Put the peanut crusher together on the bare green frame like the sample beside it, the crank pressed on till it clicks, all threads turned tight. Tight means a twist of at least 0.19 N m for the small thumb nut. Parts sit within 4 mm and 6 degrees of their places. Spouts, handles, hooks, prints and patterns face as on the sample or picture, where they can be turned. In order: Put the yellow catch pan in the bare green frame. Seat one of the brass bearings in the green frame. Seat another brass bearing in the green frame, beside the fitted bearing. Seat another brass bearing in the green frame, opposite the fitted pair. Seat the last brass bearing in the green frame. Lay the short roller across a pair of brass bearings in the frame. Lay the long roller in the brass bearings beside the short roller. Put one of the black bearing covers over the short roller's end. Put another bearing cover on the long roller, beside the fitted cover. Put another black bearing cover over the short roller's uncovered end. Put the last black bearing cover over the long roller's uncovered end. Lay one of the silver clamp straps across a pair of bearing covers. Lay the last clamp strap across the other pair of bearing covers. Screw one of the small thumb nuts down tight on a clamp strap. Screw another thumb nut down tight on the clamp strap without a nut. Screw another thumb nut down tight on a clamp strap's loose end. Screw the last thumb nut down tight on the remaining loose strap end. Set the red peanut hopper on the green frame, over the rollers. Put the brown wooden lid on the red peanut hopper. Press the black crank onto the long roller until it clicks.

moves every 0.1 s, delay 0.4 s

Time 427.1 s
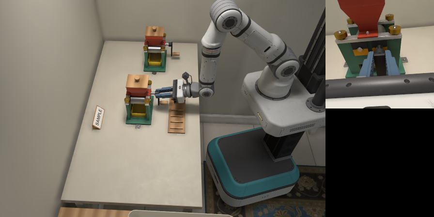C551 R490759485402521506506500600021e556655480

hold
hold
R501497498500500501500
R502492498
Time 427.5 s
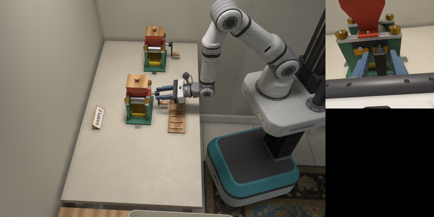C551 R490759484402521506506500600044e556655480

R504483498500499502500
R508473499
R511466499
R513465498500501499500
R511471497500501498500
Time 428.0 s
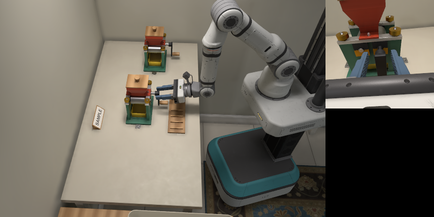C551 R491756484402520506506500600044e559652480

R507480498
R503489499
R500496499
hold
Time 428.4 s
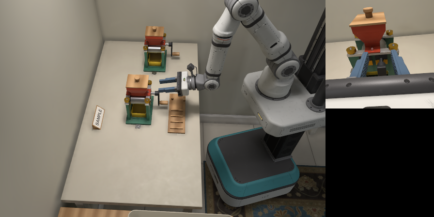C551 R496742484402520506506500600044e574639482

R500501498
hold
hold
hold
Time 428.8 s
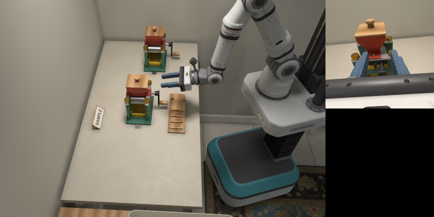C551 R497738484402521506506500600044e578637482

hold
hold
hold
hold
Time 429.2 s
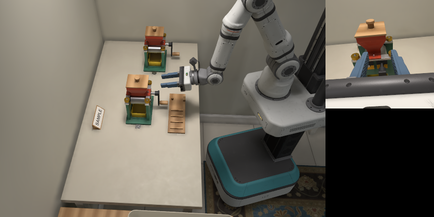C551 R497738484402521506506500600044e578637482

hold
hold
hold
hold
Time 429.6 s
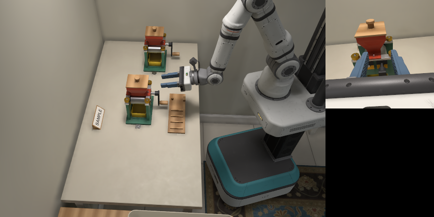C551 R497738484402521506506500600044e578637482

done
